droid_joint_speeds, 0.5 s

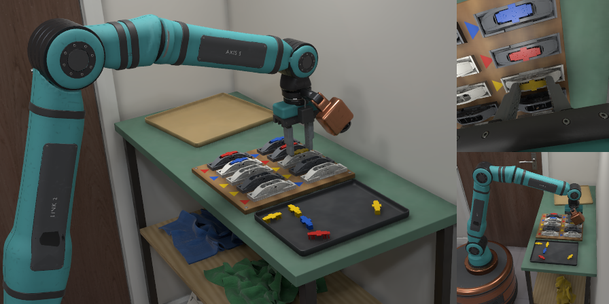R joints -7 12 96 0 71 95, 764 90 50, 0 0 -100, 100 3 0, 43. Camera -30 -1305 761, 36 84 -40, 90 -43 -9

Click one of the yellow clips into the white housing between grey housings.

[0.00, 0.02, 0.03, 0.00, -0.04, 0.00, 0.70]
